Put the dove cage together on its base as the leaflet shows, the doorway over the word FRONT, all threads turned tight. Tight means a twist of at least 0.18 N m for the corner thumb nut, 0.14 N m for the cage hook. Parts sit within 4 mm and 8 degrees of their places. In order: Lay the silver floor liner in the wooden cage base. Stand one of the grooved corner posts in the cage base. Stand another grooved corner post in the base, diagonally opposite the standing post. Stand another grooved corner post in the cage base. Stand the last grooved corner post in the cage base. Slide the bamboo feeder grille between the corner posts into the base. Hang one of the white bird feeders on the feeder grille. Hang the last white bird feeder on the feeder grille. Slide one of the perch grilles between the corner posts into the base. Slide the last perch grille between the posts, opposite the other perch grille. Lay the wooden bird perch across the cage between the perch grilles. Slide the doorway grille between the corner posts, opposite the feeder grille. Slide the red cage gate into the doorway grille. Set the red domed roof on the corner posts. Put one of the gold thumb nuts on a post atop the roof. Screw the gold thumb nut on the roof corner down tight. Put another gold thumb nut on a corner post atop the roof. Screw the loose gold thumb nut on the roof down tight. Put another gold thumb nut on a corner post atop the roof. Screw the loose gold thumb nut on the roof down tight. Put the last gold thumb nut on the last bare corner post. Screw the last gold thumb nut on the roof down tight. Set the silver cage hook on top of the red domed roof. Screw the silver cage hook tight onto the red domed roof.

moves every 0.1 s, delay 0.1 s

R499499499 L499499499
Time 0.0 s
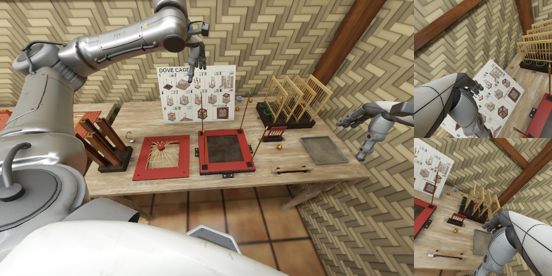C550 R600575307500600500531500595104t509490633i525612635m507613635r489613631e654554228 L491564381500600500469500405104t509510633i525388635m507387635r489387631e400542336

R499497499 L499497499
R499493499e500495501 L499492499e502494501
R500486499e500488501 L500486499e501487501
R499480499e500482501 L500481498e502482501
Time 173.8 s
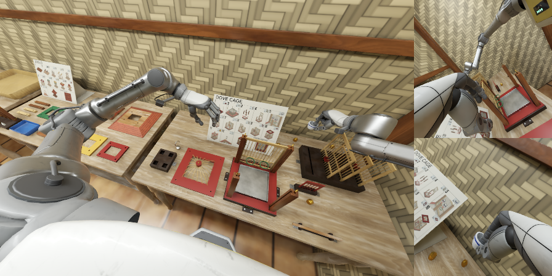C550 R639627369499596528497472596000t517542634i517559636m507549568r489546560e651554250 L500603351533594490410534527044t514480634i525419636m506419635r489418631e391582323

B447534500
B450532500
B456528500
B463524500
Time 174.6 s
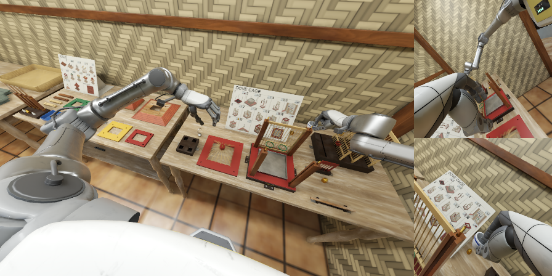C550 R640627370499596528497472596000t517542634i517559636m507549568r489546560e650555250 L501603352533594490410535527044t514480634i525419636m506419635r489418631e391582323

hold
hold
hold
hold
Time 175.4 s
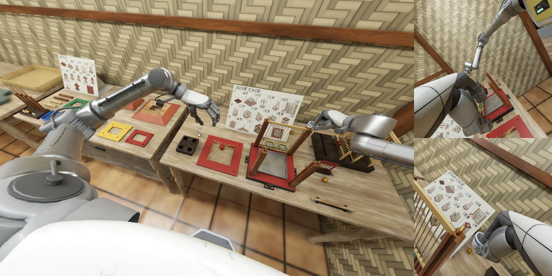C550 R639628369499596528497472596000t517542634i517559636m507549568r489546560e649554249 L500603351533594490410534527044t514480634i525419636m506419635r489418631e389582322

R499488498
R499475498
R499463498
R497456498500501500500
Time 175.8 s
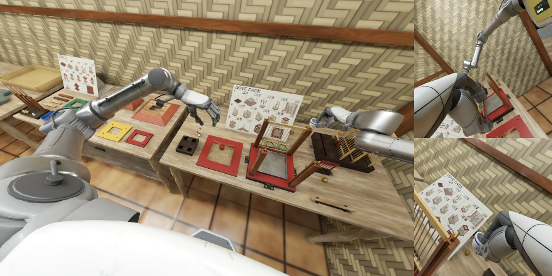C550 R639619369499596528497472596000t517542634i517559636m507549568r489546560e649547248 L500603351533594490410534527044t514480634i525419636m506419635r489418631e388582321

R493457496500503500500
R486463492499507500500
R476473486499512500500
R467482482499516500500e501498496
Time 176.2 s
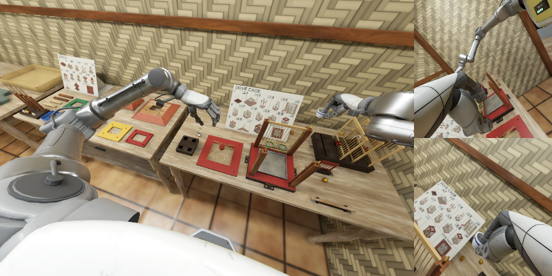C550 R635604367501596528505472596000t517542634i517559636m507549568r489546560e649538245 L500603351533594490410534527044t514480634i525419636m506419635r489418631e389582321

R459492478499519500500e499502504
R455497476499522500500e497506512
R455503476500522500500e493508522
R458507478499521500500
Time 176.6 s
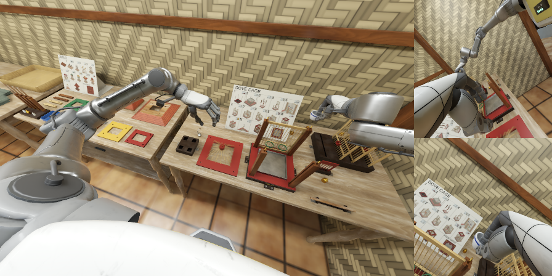C550 R618601357509596526533473590000t517542634i517559636m507549568r489546560e650538245 L500603351533594490410534527044t514480634i525419636m506419635r489418631e389582322

R464513481499518500500
R470520484499514499500
R477528488499511499500
R483535491499508500500e489523524
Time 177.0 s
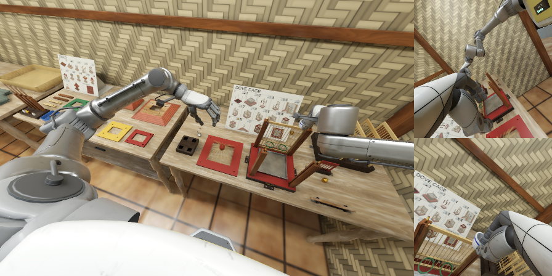C550 R604608350515596523554473580000t517542634i517559636m507549568r489546560e646544255 L501603351533594490410534527044t514480634i525419636m506419635r489418631e389582321

R490543494499505500500
R495547497
R498549498499501500500e493533508
R499547498e493530506
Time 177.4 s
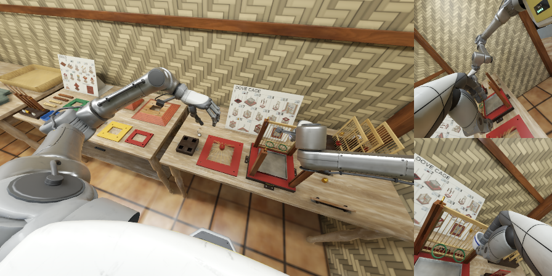C550 R601627348516596521559474576000t517542634i517559636m507549568r489546560e643556262 L500603351533594490410534527044t514480634i525419636m506419635r489418631e389582321

R500539501e493523506
R502530503
R502521507
R503516510501500500500
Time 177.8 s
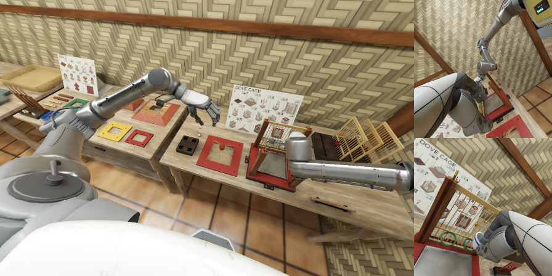C550 R601643349517597520560474576000t517542634i517559636m507549568r489546560e640566265 L500603351533594490410534527044t514480634i525419636m506419635r489418631e389582321

R504514511
R504511510
R502506506
hold
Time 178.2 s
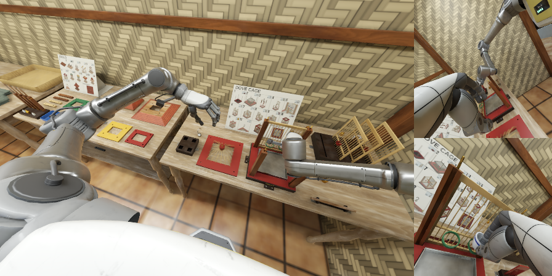C550 R602649354516597520560474576000t517542634i517559636m507549568r489546560e637571267 L500603351533594490410534527044t514480634i525419636m506419635r489418631e389582321

hold
hold
hold
hold
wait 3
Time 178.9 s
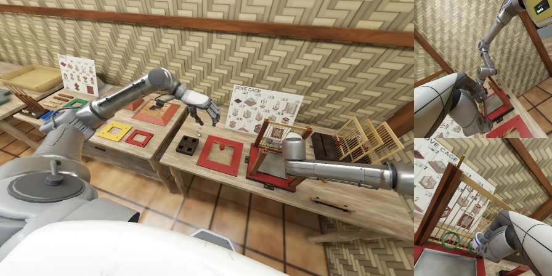C550 R603649354516596521560474576000t517542634i517559636m507549568r489546560e637571267 L500603351533594490410535527044t514480634i525419636m506419635r489418631e389582321

R502500500
R504502502
R503503501
R501503500e498500503
R500503499
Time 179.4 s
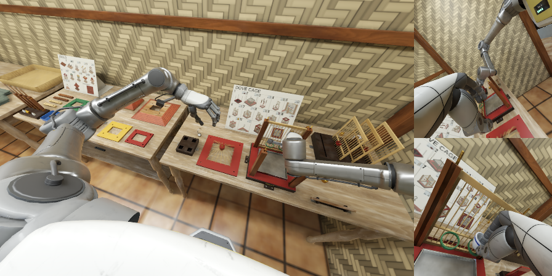C550 R604650355516596521560474576000t517542634i517559636m507549568r489546560e637572267 L500603351533594490410534527044t514480634i525419636m506419635r489418631e389582321

R500502499
R500501499
R500500500
R500500500
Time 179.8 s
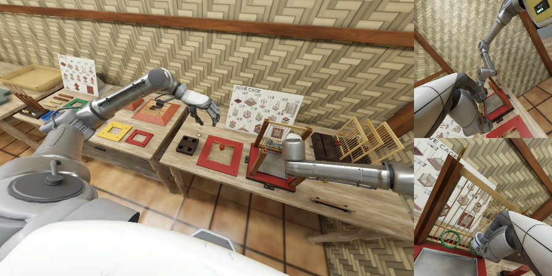C550 R604652355516596521560474576000t517542634i517559636m507549568r489546560e637572267 L500603351533594490410535527044t514480634i525419636m506419635r489418631e389582321

R500501500
R500502499
R500503498
R500504498
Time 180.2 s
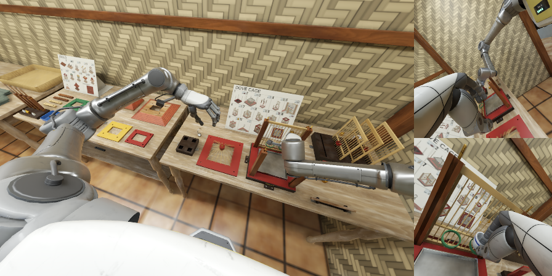C550 R604652356517596521560474576000t517542634i518559636m507549568r489546560e636572267 L500603351533594490410535527044t514480634i525419636m506419635r489418631e389582321

R500506499
R500507499
R500506499
R501504499
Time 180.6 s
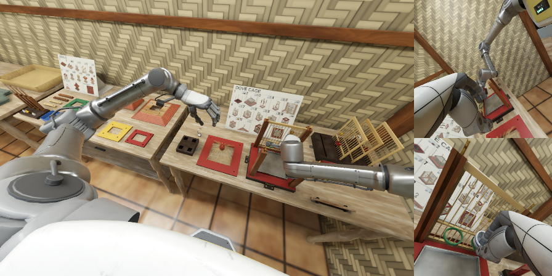C550 R604655355517596521559473576000t517541635i518558635m507549568r489546560e636574267 L501603351533594490410535527044t514480634i525419636m506419635r489418631e389582322

hold
Ri502489496
hold
hold
R500495499
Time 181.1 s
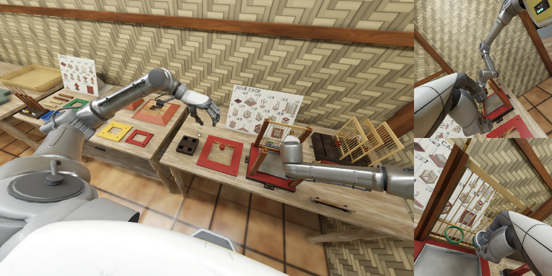C550 R604656355517596521559473576000t517540635i518558635m507549568r489546560e636575267 L501603351533594490410535527044t514480634i525419636m506419635r489418631e389582322

R500490499
R500488500e501490503
R500488500
R500488499
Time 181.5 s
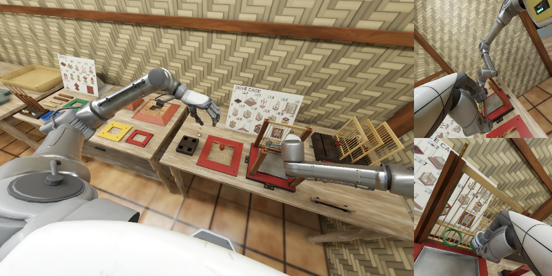C550 R604652355516596521560473576000t517542634i518558635m507549568r489546560e636572267 L500603351533594490410535527044t514480634i525419636m506419635r489418631e389582321

R500488499
R500492499
Ri502487495
hold
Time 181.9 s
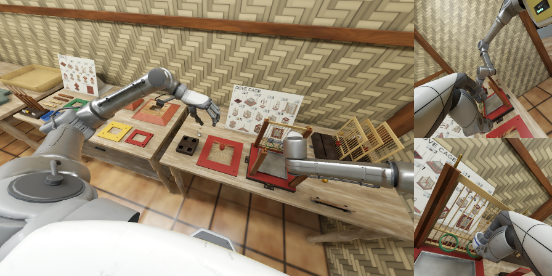C550 R604648355516596521560474576000t517542634i518559636m507549568r489546560e637570267 L500603351533594490410535527044t514480634i525419636m506419635r489418631e389582321

hold
hold
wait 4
R500502499
R500504499
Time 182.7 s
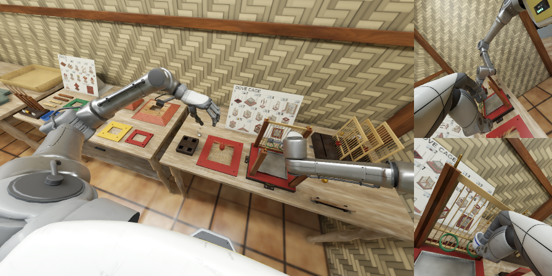C550 R604649355516596521560474576000t517542634i517559636m507549568r489546560e637570267 L500603351533594490410535527044t514480634i525419636m506419635r489418631e389582321

R500505499
R500504499
R500503498
R500502498
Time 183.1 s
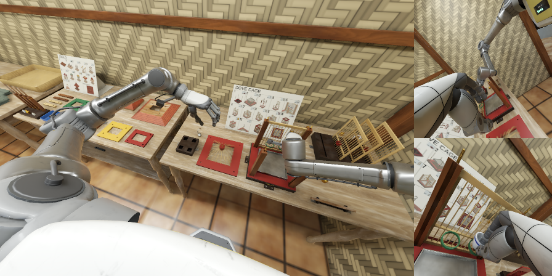C550 R604651355516596521560474576000t517542634i518559636m507549568r489546560e637571267 L500603351533594490410534527044t514480634i525419636m506419635r489418631e389582321

R500501499
R500500500
R500500500
R500501500
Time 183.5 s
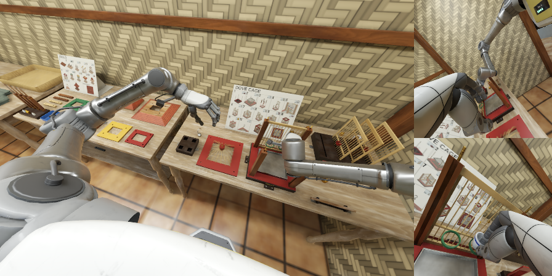C550 R604652356516596521560474576000t517542634i518559636m507549568r489546560e637572267 L500603351533594490410534527044t514480634i525419636m506419635r489418631e389582321

R500502499
R500503498
R500504498
R500506499
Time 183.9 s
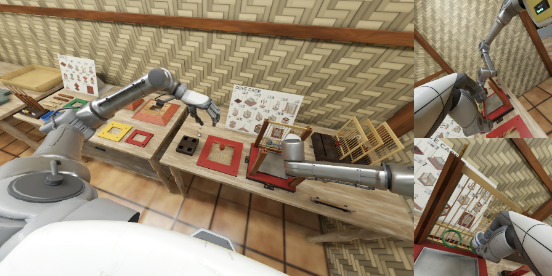C550 R604653355516596521560474576000t517542634i518559636m507549568r489546560e636573267 L500603351533594490410535527044t514480634i525419636m506419635r489418631e389582321

R500506499
R500506499
hold
R500503500
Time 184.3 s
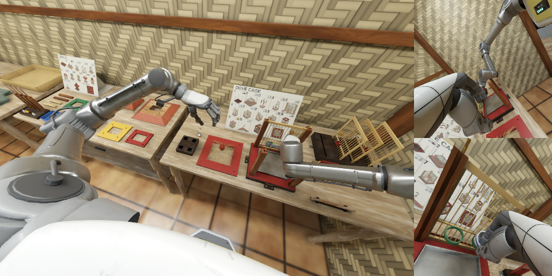C550 R604655355517596521560473576000t517540635i518558635m507549568r489546560e636575267 L501603351533594490410535527044t514480634i525419636m506419635r489418631e389582322

hold
Ri502489496
hold
hold
R500495499e500494503
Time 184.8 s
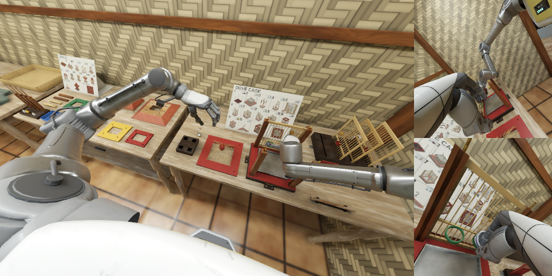C550 R604656356517596521560473576000t517540635i518558635m507549568r489546560e636575267 L501603351533594490410535527044t514480634i525419636m506419635r489418631e389582322

R500490499
R501487500t504517493
R501487499
R500487498
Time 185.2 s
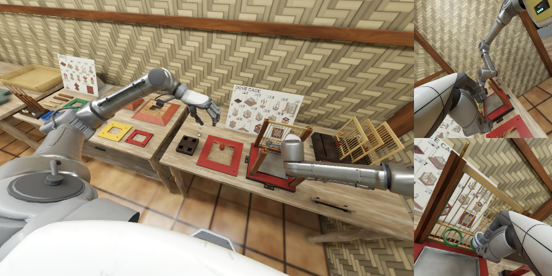C550 R604652355516596521560474576000t517543634i518559636m507549568r489546560e636572267 L500603351533594490410535527044t514480634i525419636m506419635r489418631e389582321

R499488499t503515495i502487495
R500493499
hold
R500499499
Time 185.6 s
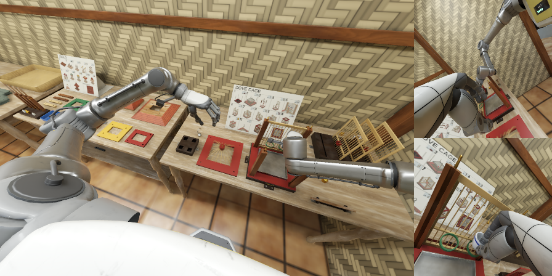C550 R604648355516596521560474576000t517543634i518559636m507549568r489546560e637570267 L500603351533594490410534527044t514480634i525419636m506419635r489418631e389582321

hold
hold
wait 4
R500502499
R500505499
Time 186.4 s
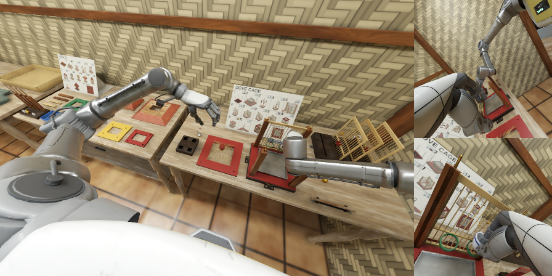C550 R604648355516596521560474576000t517543634i517559636m507549568r489546560e637570267 L500603351533594490410535527044t514480634i525419636m506419635r489418631e389582321

R501506499
R501504499
R500503499
R500502499
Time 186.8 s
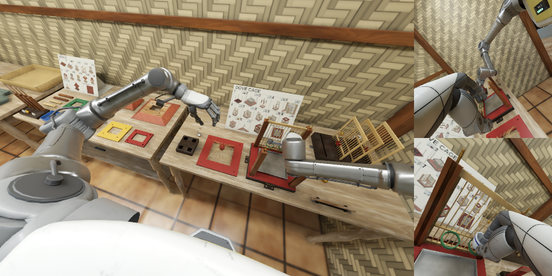C550 R604651355516596521560474576000t517543634i517559636m507549568r489546560e637572267 L500603351533594490410534527044t514480634i525419636m506419635r489418631e389582321

R500501499
R500501499
hold
R500500500
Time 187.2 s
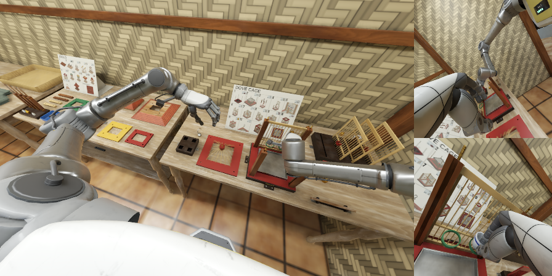C550 R604652356516596521560474576000t517543634i517559636m507549568r489546560e637572267 L500603351533594490410535527044t514480634i525419636m506419635r489418631e389582321

R500501499
R500503499e498500503
R500505499
R500506499
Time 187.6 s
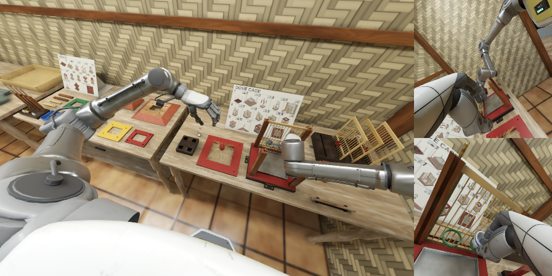C550 R604653356517596521560473576000t517542634i518559635m507549568r489546560e636573267 L500603351533594490410535527044t514480634i525419636m506419635r489418631e389582322

R500507499
R501506499
R501505500
hold
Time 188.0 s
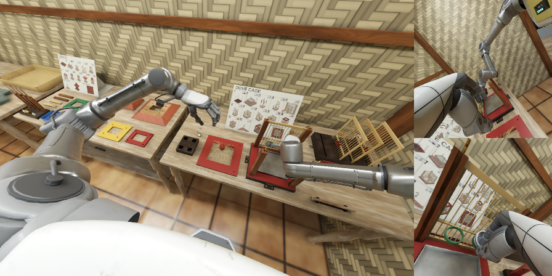C550 R604655356517596521559473576000t517540635i518558635m507549568r489546560e636574268 L501603351533594490410535527044t514480634i525419636m506419635r489418631e389582322

Ri502490497
hold
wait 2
R501496500
R501491500
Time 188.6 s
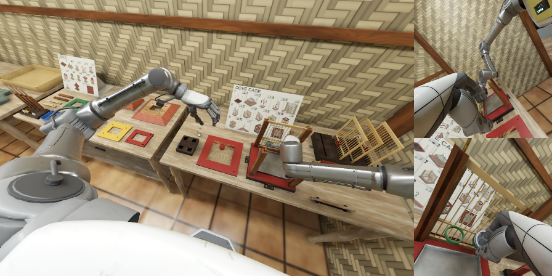C550 R604655356517596521559473576000t517540635i518558635m507549567r489546560e636575268 L501603351533594490410535527044t514480634i525419636m506419635r489418631e389582322

R500488499
R500488499t504518493
R500488499e501491502
R500488499t503515494i501487495
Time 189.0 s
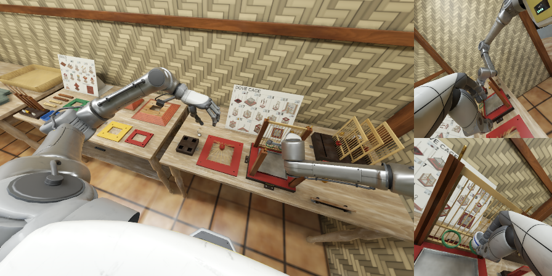C550 R604651355516596521560473576000t517543634i518559636m507549567r489546560e637572267 L501603351533594490410535527044t514480634i525419636m506419635r489418631e389582321

R500492499
Rt503509497i501490497
Rt501505499i501493498
Rm500499502r500500501
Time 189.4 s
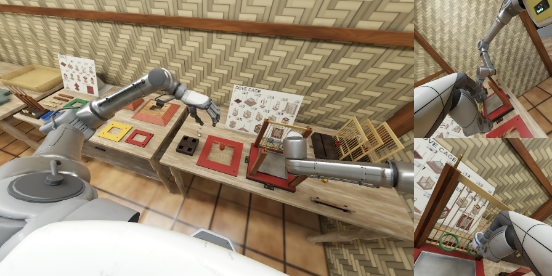C550 R604649356516596521560474576000t517544634i517560636m507549567r489546560e637570267 L500603351533594490410535527044t514480634i525419636m506419635r489418631e389582321

Rt502506498r500499502
hold
hold
hold
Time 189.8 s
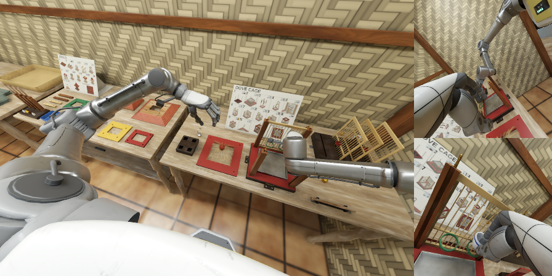C550 R604649356516596521560474576000t517543634i517560636m507548569r489546562e637570267 L500603351533594490410535527044t514480634i525419636m506419635r489418631e389582321

hold
R500501498
R500504498
R500505498
R500504499
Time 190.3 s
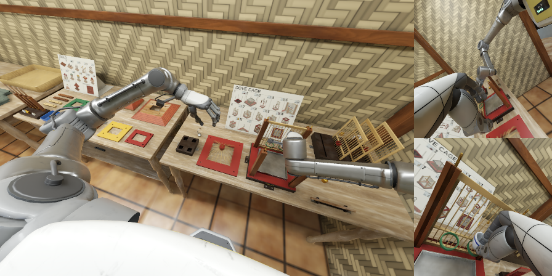C550 R604650355516596521560474576000t517543634i517560636m507548569r489545562e637571267 L500603351533594490410535527044t514480634i525419636m506419635r489418631e389582321

R500503499
R500502499
R499501499
hold
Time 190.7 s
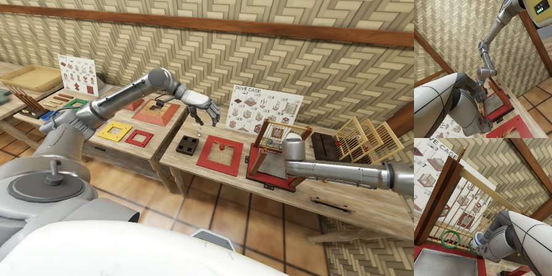C550 R604651355516596521560474576000t517543634i517560636m507548569r489545562e637572267 L500603351533594490410534527044t514480634i525419636m506419635r489418631e389582321

R499500499
R499501499
R500502499
R500503499
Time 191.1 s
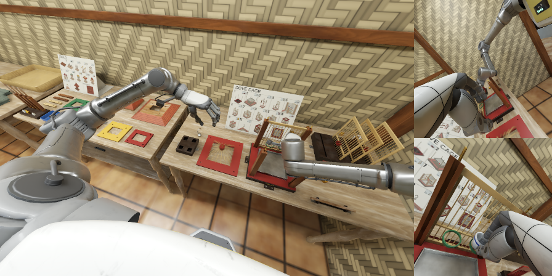C550 R603652355516596521560474576000t517543634i517560636m507548569r489545562e636572267 L500603351533594490410535527044t514480634i525419636m506419635r489418631e389582321

R500504498
R501505498
R501505499
R500504499
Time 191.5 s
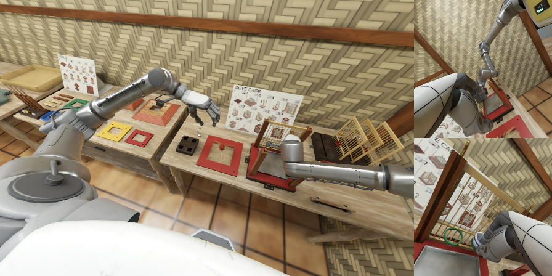C550 R604654355516596521560474576000t517543634i517560636m507548569r489545562e636574267 L500603351533594490410535527044t514480634i525419636m506419635r489418631e389582321

R500503499
hold
R500500499
hold
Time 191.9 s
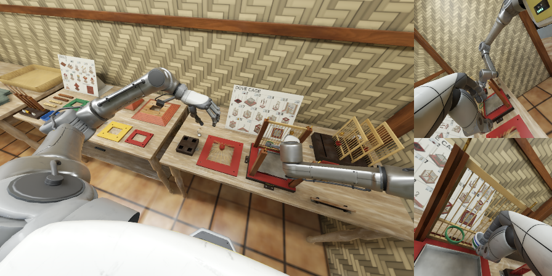C550 R604656355516596521560474576000t517543634i517560636m507548569r489545562e636575267 L500603351533594490410535527044t514480634i525419636m506419635r489418631e389582321

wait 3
Rt501503499i501496499
Rt500501500i500499500
Rt500499500i500501500
hold
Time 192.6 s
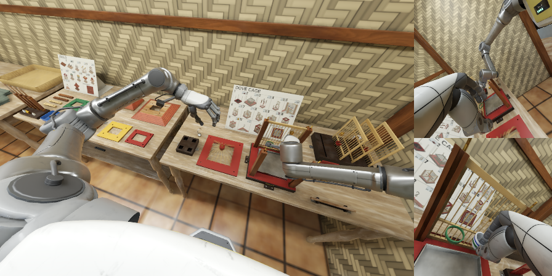C550 R604656355516596521560474576000t517542634i517560636m507548569r489545562e636575267 L501603351533594490410535527044t514480634i525419636m506419635r489418631e389582321

Rt500499500i500501500
Ri500502500
Rt499495500i499505500
Rt499493499i499506499m500499505r500499504
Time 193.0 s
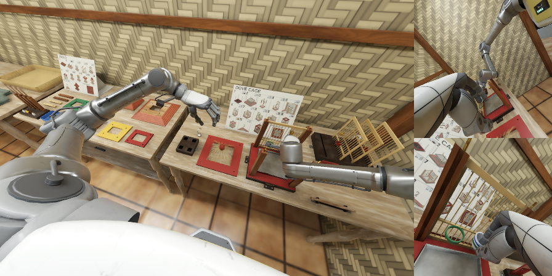C550 R604656355516596521560474576000t517540634i517562636m507548569r489545562e636575267 L500603351533594490410535527044t514480634i525419636m506419635r489418631e389582321

Ri499504499m500500505r500499506
Rt500499500m500500505r500498507
Rm500501504r500499505
Rm500500502
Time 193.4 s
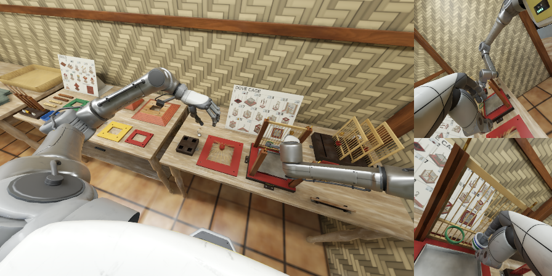C550 R604656355516596521560474576007t516534634i517566635m507548575r489544569e636575267 L500603351533594490410535527044t514480634i525419636m506419635r489418631e389582321

Ri500499500m500500502
Rm499500502r500500501
hold
Rm500500502
hold
Rm500499501
Rm500499501
R500494499e500494503
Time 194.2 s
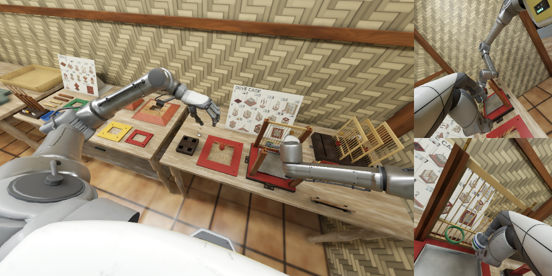C550 R604656355516596521560474576005t516535634i517566635m507547580r489543571e636575267 L500603351533594490410535527044t514480634i525419636m506419635r489418631e389582321

R500483499
R500470499
R500460499e507476499
R500454499e507471499
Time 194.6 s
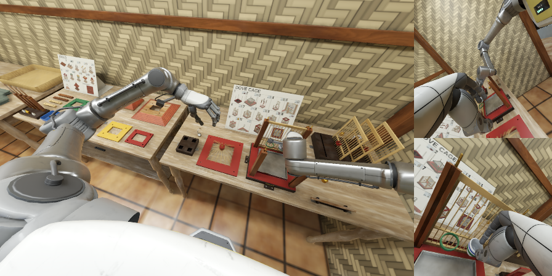C550 R604647355516596521560473576005t516535634i517566635m507547580r489543571e637570267 L500603351533594490410535527044t514480634i525419636m506419635r489418631e389582321

R500450499e506469499
R502450498e508469494
R506455496499499500500e508473491
R512461493499498500500e510473485
